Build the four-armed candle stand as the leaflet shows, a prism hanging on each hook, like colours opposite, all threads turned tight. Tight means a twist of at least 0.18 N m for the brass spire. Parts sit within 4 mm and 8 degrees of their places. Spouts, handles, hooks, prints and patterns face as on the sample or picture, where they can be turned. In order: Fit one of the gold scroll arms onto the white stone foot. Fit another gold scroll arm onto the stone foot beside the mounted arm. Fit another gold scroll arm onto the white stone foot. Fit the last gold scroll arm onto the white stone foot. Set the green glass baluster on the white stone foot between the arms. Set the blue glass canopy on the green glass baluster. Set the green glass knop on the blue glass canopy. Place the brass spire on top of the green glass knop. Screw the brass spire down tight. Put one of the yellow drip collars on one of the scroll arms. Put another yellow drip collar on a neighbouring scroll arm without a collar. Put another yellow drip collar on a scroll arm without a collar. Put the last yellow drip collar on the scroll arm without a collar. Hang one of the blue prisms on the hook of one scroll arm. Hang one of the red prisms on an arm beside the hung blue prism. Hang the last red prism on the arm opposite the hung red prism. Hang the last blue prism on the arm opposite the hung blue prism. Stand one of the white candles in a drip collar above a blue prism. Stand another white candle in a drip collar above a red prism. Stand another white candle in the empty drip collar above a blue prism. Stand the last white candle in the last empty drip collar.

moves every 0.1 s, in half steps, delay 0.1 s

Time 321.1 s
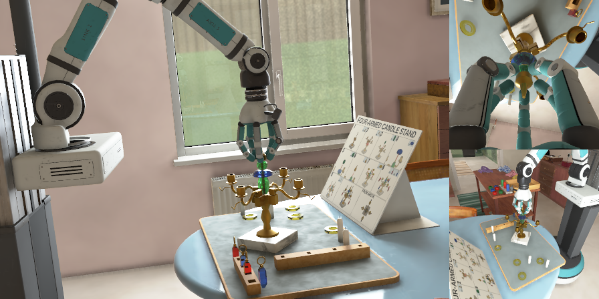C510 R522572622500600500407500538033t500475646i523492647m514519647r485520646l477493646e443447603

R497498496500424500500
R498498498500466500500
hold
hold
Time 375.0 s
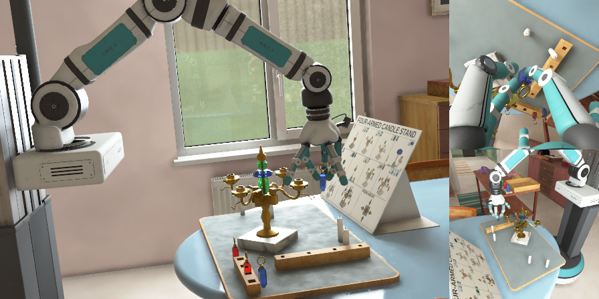C510 R560584611503600508463509408158t500474646i514496650m569595629r431595629l487497649e470469600

R505500607502510500500
R504504603502510500500
R495504594502510500500
R481504582500512498500
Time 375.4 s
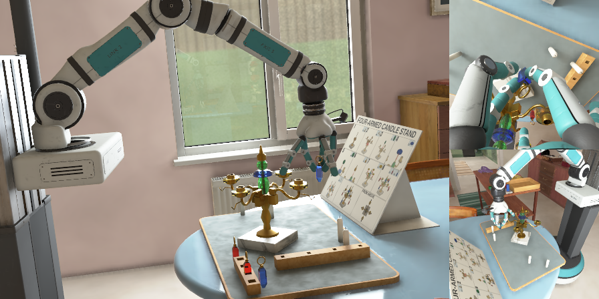C510 R561585634504600508455509411158t500474646i514496650m569595629r431595629l487497649e471473610

R463508575500516498500
R449516571502516500500
R453530562502514500500
R465542548502512500500
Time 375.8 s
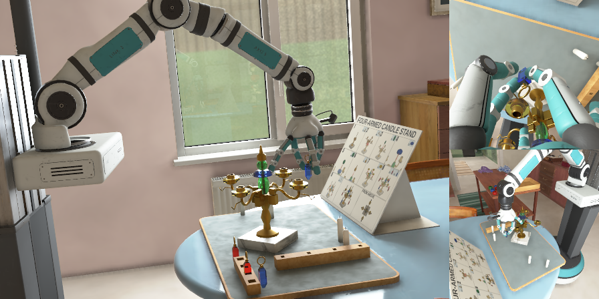C510 R554588650505600508446509416158t500474646i514496650m569595629r431595629l487497649e469472616

R474550527502508500500
R477550510502504500500
R478544491
R481534483
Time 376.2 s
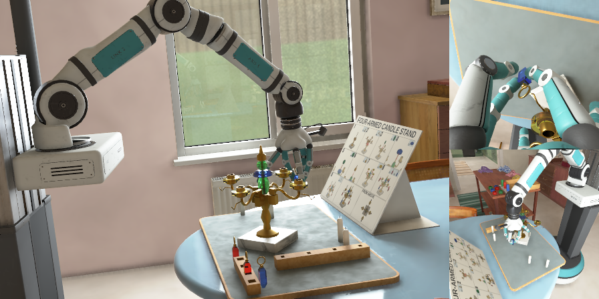C510 R548600657506600508441510420158t500474646i514496650m569595629r431595629l487497649e469475620

R488518486
hold
hold
hold
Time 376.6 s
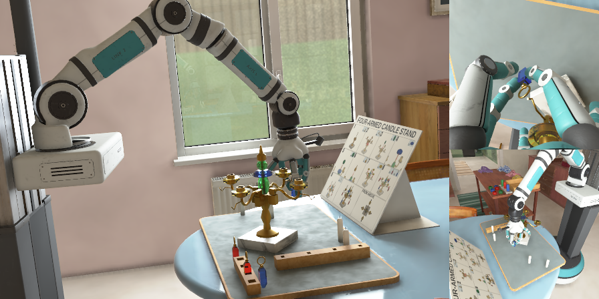C510 R546603655506599508441510420158t500474646i514496650m569595629r431595629l487497649e470475620

hold
hold
R499496496
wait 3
R491496493500506500500
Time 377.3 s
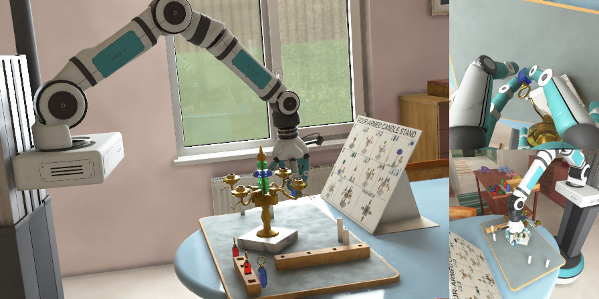C510 R546603655506599508441510420158t500474646i514496650m569595629r431595629l487497649e470475620

R486496488500510500500
R486502486500508500500
R490508485
R492510487
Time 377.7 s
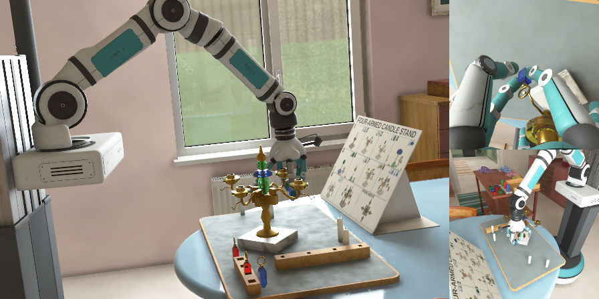C510 R544604652506600508437510423158t500474646i514496650m569595629r431595629l487497649e469474619

R492510489
R493506493
hold
hold
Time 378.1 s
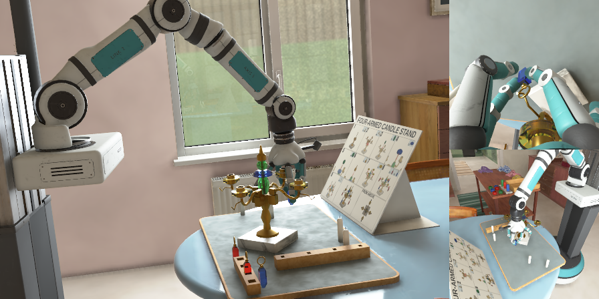C510 R543606651506600508437510423158t500474646i514496650m569595629r431595629l487497649e469474619

hold
Ri507498501l493497501
hold
Ri507497500l493497500
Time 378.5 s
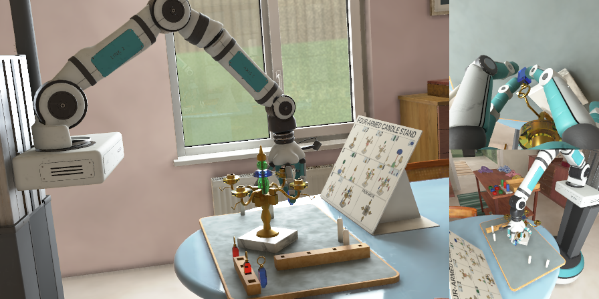C510 R543606651506600508437510423158t500474646i516496650m569595629r431595629l485496649e469474619

Ri507497500l493497500
Ri506497500l493497500
Ri504499499l496498499
Ri502499498l498499498
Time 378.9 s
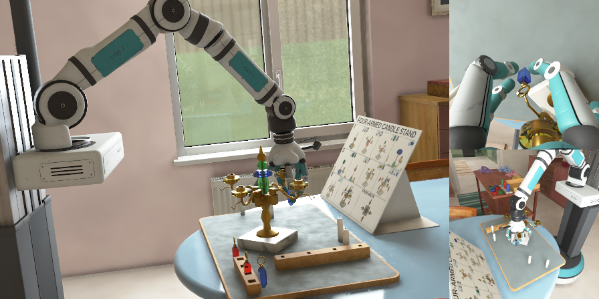C510 R543606651506600508437510423158t500474646i524492650m569595629r431595629l477493649e469474619

Ri500500498l500500498
Ri499500498
Rl500500499
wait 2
R503476506500496500500
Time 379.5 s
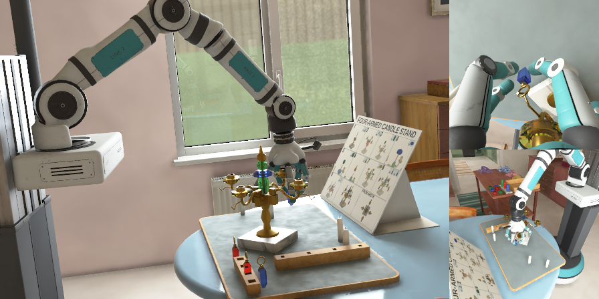C510 R543606651506600508437510423158t500474646i523492647m569595629r431595629l477493647e469474619

R508454511500492498500
R506440513498484498500
R500436510498476498500
R484432501497470496500
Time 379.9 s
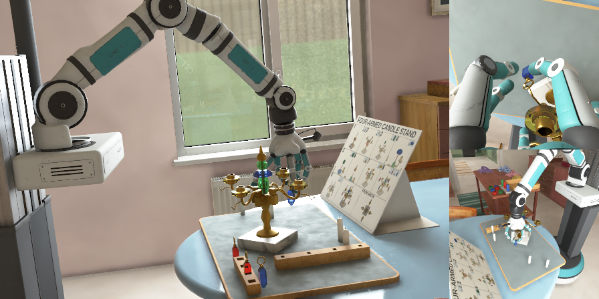C510 R544598653506600507442510419158t500474646i523492647m569595629r431595629l477493647e467471619

R464430488497464496500
R445436472497462496500
R432446458495460497500
R426460443496460499500
